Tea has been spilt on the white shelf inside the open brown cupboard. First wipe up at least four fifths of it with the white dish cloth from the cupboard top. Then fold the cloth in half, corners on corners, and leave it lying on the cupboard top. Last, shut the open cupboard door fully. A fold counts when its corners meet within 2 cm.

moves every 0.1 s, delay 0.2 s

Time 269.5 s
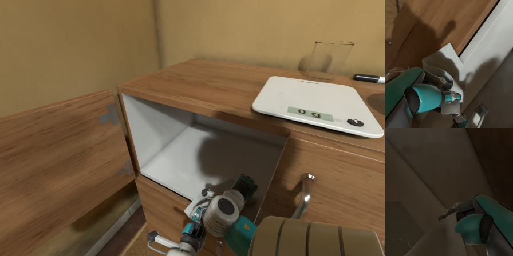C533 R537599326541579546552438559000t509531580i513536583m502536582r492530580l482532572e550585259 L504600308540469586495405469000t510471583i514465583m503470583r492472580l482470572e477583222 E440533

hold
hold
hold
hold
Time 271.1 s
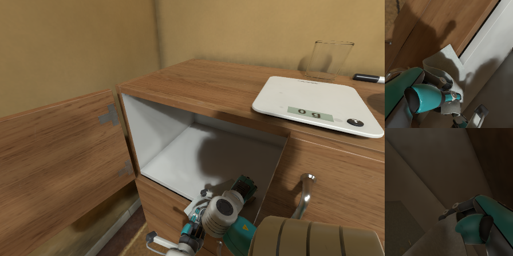C533 R537599325541579546553438558000t509531580i513536583m502536582r492530580l482532572e549586259 L503600308540469586495405469000t510471583i514465583m503470583r492472580l482470572e476583221 E440533

R497498494 L495498496
R496499494501502500500 L495498496500501501500
R496499493 L494499496500501502500
R496499493 L494499496501501501500
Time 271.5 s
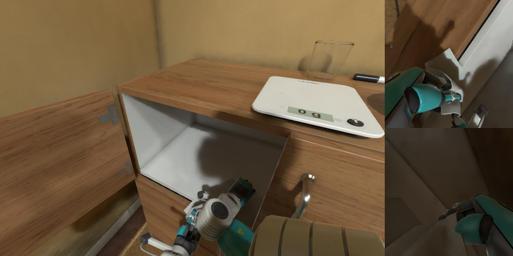C533 R535599323543579544555439556000t509531580i513536583m502536582r492530580l482532572e547587258 L501599307542469585496406467000t510471583i514465583m503470583r492472580l482470572e473583220 E440533

R496499494500500499500 L494498496
R496499494 L494498496501500501500
R496498494501499499500 L494498496501501501500
R496498494501498499500 L494498496501501501500
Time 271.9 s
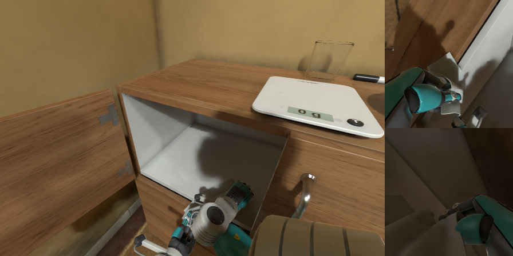C533 R533598320544578544556438555000t509531580i513536583m502536582r492530580l482532572e546588257 L498599305544469585497406467000t510471583i514465583m503470583r492472580l482470572e470583219 E440533

R495499494 L494498496
R495498494501499500500 L494498497501500500500
R495496495501498499500 L493496497502501501500
R493490496501497499500 L492491499502501501500
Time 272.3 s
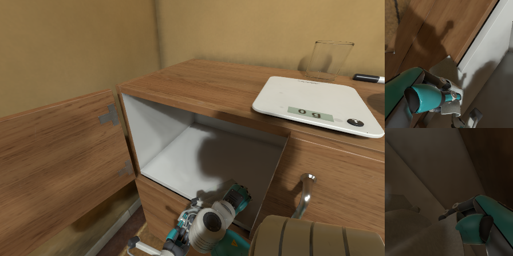C533 R531598318544577545554437556000t509531580i513536583m502536582r492530580l482532572e546588256 L496598304545469584498406466000t510471583i514465583m503470583r492472580l482470572e467582218 E440533

R491484498502497499500 L490485501502501500500
R488477500503496499500e496502511 L487478503503501499500
R486471502503495500500e493502516 L484472505503501499500
R483467502503494500500e488504519 L481469505503501499500
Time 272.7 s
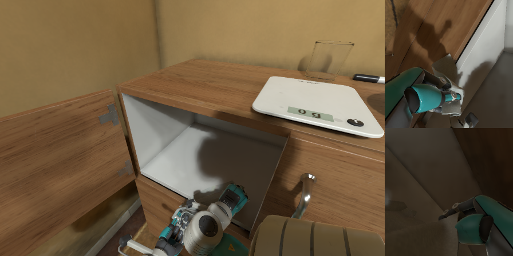C533 R528594317543576548551435556000t509531580i513536583m502536582r492530580l482532572e545588256 L492595304546467582498407464000t510471583i514465583m503470583r492472580l482470572e463580218 E440533

R480465501503494499500e477507516 L478467504504502499500
R476464500503495499500e467508514 L475466503504502498500e476475504
R473465498503495499500 L472467501504501498500e479477500
R470467496503495500500 L469467498504501498500e483483496
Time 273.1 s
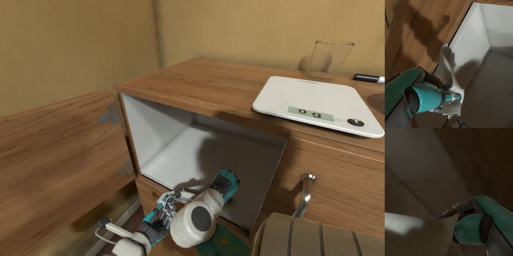C533 R520581318540574555546432558000t509531580i513536583m502536582r492530580l482532572e540590262 L484583307547462580495409460000t510471583i514466583m503470583r492472580l482470572e454572221 E440533

R467468495503495500500 L467468496504501498500e488491493
R466468494503495500500 L466468495504502498500
R468470494503496499500 L468470495504502498500
R480481495502497500500 L480480496503501498500
